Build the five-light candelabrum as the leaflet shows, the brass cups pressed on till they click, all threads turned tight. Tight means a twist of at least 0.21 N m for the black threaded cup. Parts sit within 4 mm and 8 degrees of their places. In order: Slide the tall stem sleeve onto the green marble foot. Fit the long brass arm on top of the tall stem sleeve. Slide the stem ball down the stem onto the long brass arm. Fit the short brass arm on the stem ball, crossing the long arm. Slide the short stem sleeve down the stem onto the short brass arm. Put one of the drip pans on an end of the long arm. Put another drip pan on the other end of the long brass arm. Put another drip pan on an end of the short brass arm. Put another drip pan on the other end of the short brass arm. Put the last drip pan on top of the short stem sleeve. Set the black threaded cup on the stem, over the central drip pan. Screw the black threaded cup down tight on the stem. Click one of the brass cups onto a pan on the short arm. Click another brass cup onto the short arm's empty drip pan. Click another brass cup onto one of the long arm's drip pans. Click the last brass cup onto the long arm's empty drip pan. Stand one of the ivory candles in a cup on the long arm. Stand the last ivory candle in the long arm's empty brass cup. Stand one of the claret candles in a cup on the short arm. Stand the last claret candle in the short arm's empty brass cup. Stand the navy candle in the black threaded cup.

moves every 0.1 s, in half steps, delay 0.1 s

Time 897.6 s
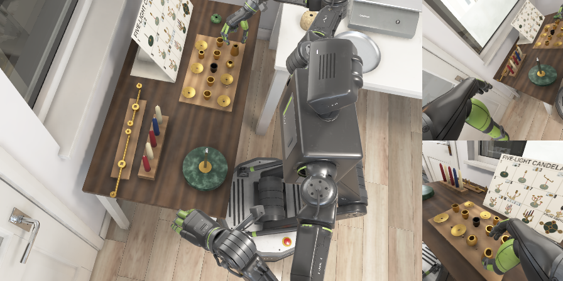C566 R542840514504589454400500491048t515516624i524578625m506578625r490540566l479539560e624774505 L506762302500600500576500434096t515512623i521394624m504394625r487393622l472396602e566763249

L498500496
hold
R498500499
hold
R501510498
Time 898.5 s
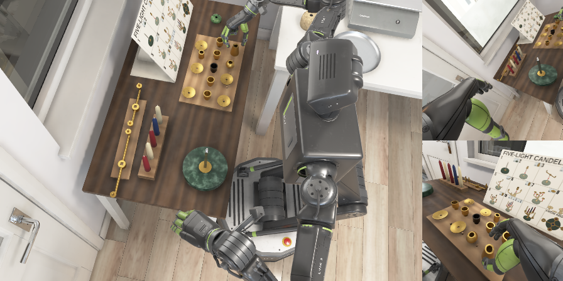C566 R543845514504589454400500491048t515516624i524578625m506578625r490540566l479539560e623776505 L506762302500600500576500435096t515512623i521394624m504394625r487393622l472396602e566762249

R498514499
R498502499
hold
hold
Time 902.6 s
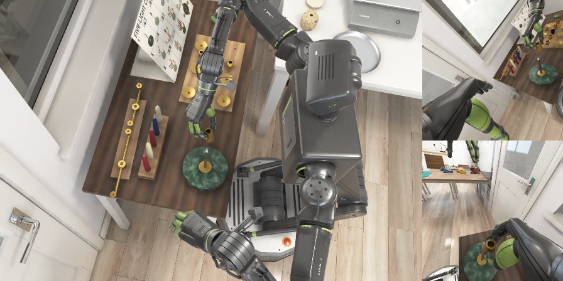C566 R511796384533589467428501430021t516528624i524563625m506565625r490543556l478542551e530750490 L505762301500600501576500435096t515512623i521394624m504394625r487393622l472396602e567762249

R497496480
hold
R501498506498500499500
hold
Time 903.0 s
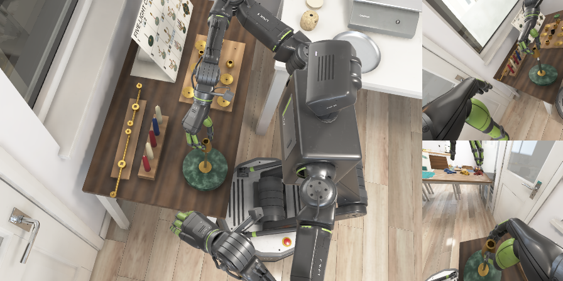C566 R510796379533589467429500429021t516528624i524563625m506565625r490543556l478542551e528750487 L505762301500600501576500435096t515512623i521394624m504394625r487393622l472396602e567762249

R502496501
hold
hold
hold
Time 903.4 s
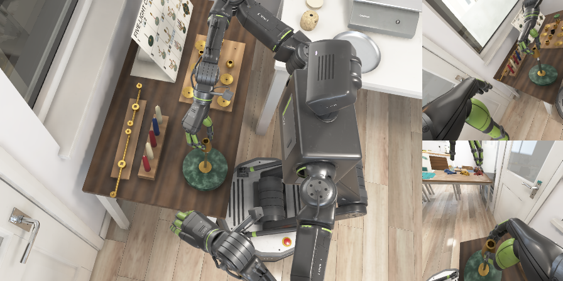C566 R510796379534588467430500429021t516528624i524563625m506565625r490543556l478542551e528751487 L505762301500600501576500435096t515512623i521394624m504394625r487393622l472396602e567762249

hold
hold
R506502505500500503500
R511506506501500506500
R509508504501500506500
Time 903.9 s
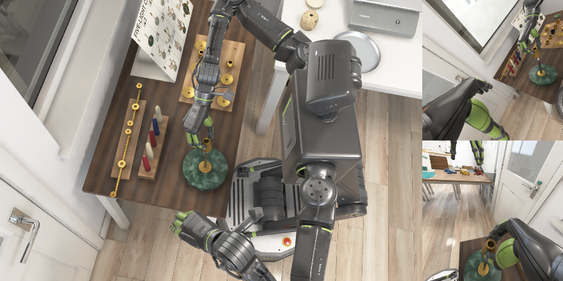C566 R510797379532589468430500429021t516528624i524563625m506565625r490543556l478542551e528751488 L505762301500600501576500435096t515512623i521394624m504394625r487393622l472396602e567762249

R508510503501500506500
R503510502
R502510501t502524492i497488496m499487494
R502518501
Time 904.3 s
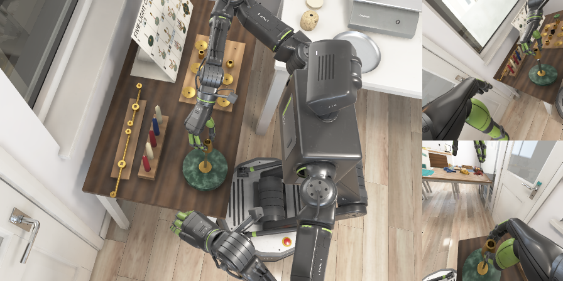C566 R511800380530590468430498429021t516528624i524563625m506565625r490543556l478542551e528752488 L505762301500600501576500435096t515512623i521394624m504394625r487393622l472396602e567762249

R503526502
R502530504
R500532503e497514498
R500548503e495522496
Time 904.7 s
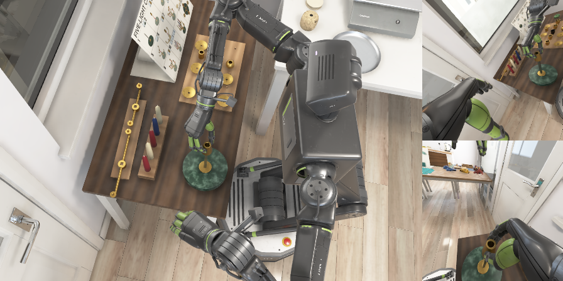C566 R511807380530590468430498429021t516528624i523563625m505565625r490543556l478542551e528755488 L505762301500600501576500435096t515512623i521394624m504394625r487393622l472396602e567762249

R502566501e494536498
R502576504e496544495
R500578503e496548495
R500576503e498550493
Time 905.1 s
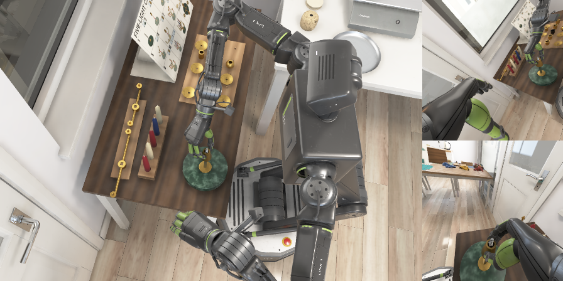C566 R511823380530590468430498429021t516528624i523563625m505565625r490543556l478542551e527764487 L505762301500600501576500435096t515512623i521394624m504394625r487393622l472396602e567762249

R500576503e499550492
R499576504t500524492e500548490
R499572504e502544491
R501554506
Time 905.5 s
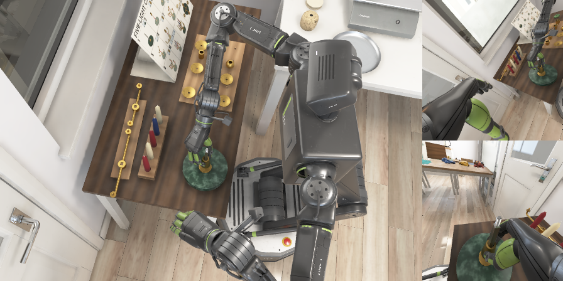C566 R511838380530590468430498429021t516528624i523563625m505564624r490543556l478542551e526772485 L505762301500600501576500435096t515512623i521394624m504394625r487393622l472396602e567762249

R500530503
R500512503
hold
Rm501489496
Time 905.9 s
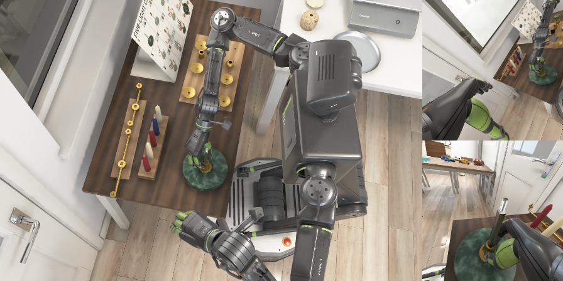C566 R511844380530590468430498429021t516528624i523563625m505564624r490543556l478542551e527778485 L505762302500600501576500435096t515512623i521394624m504394625r487393622l472396602e567762249

hold
R500502503t500519494i499491497m500491497
R500500503t500506499i500497499m499497499
Rt500499500i500501500m499501500
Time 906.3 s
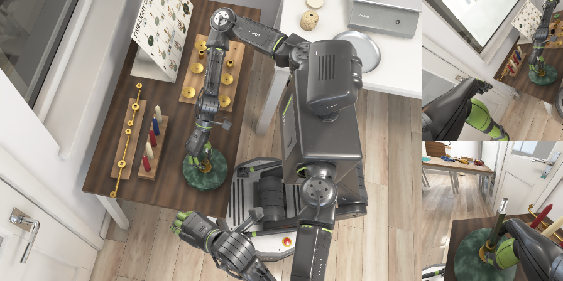C566 R511844380530590468430498429022t516527624i524564625m506565625r490543556l478542551e527778484 L505762301500600501576500435096t515512623i521394624m504394625r487393622l472396602e567762249

R502498504t500497500i499503500m499503500
R502492504t500495500i499505500m500505500
R500466503t499488499i500514499m500514500r500498504l500498504
R502434501t499490500i500512500m501510501r500499503l500499503
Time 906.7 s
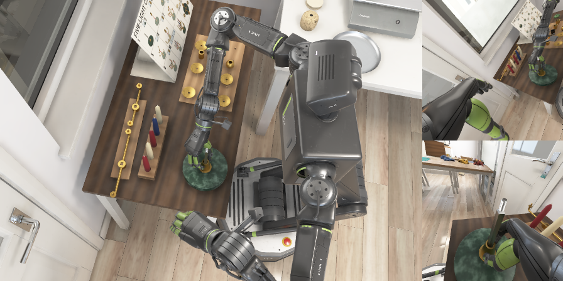C566 R511841380530590468430498429035t516521624i523571625m505572625r490542557l478541551e527776485 L505762301500600501576500435096t515512623i521394624m504394625r487393622l472396602e567762249

R504408501t499495500i500507500r500498506l501498506
R504394501i500501500r500500504l501499503e498432509
R504390501r500500504l500500503e498426506
R500394503r500500502l500500502e503430502
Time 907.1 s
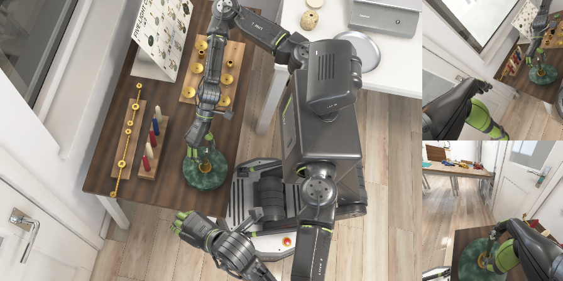C566 R511819380529590468429498429047t515516624i523578625m506578626r490541563l478540557e527762487 L505762301500600501576500435096t515512623i521394624m504394625r487393622l472396602e567762249

R482412511500502500500r500500502
R458432524498504499500r500500502l501500501
R431466536500506497500l501500501
R411494544500508497500r500499501
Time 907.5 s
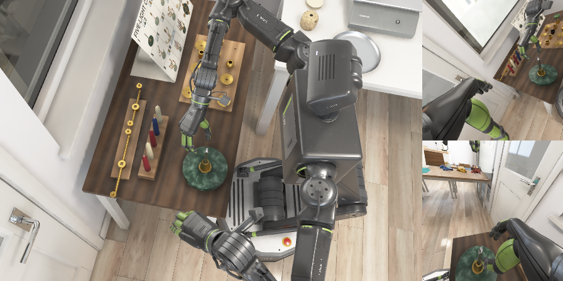C566 R504805383529590467428498431047t515516624i523578625m506578626r490541565l479540558e529754489 L505762301500600501576500435096t515512623i521394624m504394625r487393622l472396602e567762249

R403508540498510499500r500499501l500499501
R401512534500510500500
R399516522500510500500e478516476
R397518511500512500500e470518466
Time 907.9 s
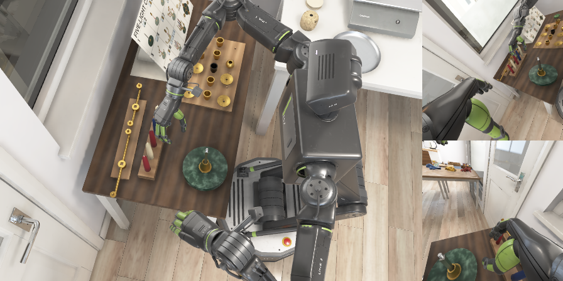C566 R479808391528589465423499437047t515516624i523578625m506578626r490540566l478539560e527759487 L505762302500600501576500435096t515512623i521394624m504394625r487393622l472396602e567762249

R396520506500512500500e465520457
R399522505500510500500e466524452
R396520506499510502500e464524444 Le497502500
R398522507500512500500
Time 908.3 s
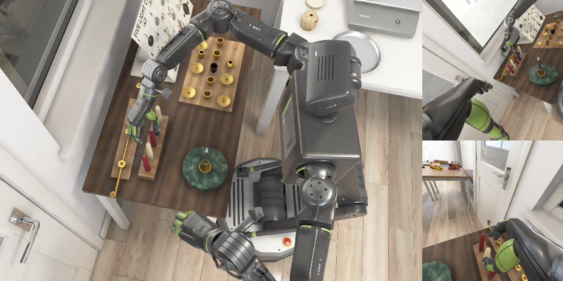C566 R456813392526589462418500443047t515516624i523578625m506578626r490540566l478539560e519764476 L505762301500600501576500435096t515512623i521394624m504394625r487393622l472396602e566763249

R400526504500512500500
R410542498500512500500
R435566484499512502500
R462586474499512502500
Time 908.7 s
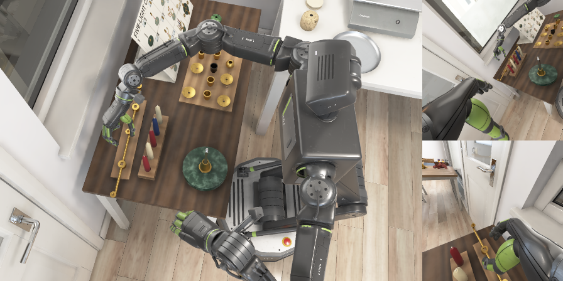C566 R438821391524589460414500449047t515516624i523578625m506578626r490540566l478539560e513769463 L505762301500600500576500435096t515512623i521394624m504394625r487393622l472396602e567762249

R481596469500512500500e493548435
R489596467500512500500e497546436
R495580476
R499558487502504501500
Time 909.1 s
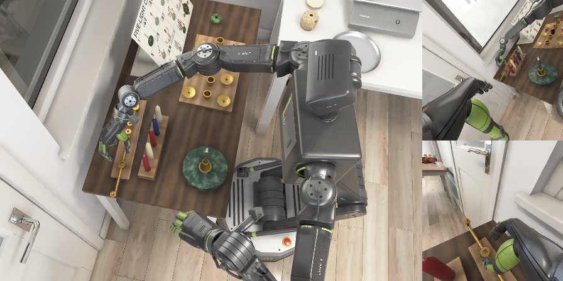C566 R433843384521588458410500456047t515516624i523578625m506578626r490540566l478539560e511783446 L505762301500600500576500435096t515512623i521394624m504394625r487393622l472396602e567762249

R499526494
R502506501
R503498502
R503498502
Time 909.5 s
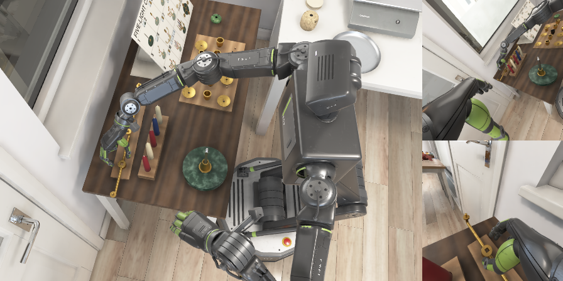C566 R433847383520589458410500457047t515516624i523578625m506578626r490540566l478539560e512785443 L505762301500600501576500435096t515512623i521394624m504394625r487393622l472396602e567762249

R503500500
R504512498
R507524498
R506530499
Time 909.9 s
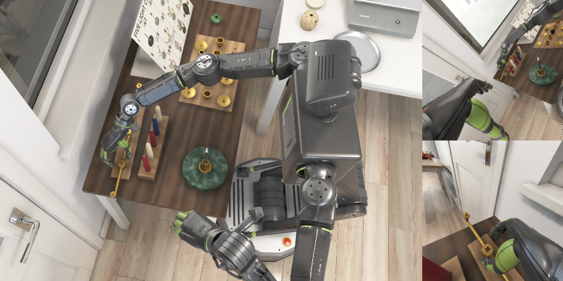C566 R434850382520589458410501457047t515516624i523578625m506578626r490540566l478539560e512787441 L505762301500600501576500435096t515512623i521394624m504394625r487393622l472396602e567762249

R503526500
R504516501
hold
hold
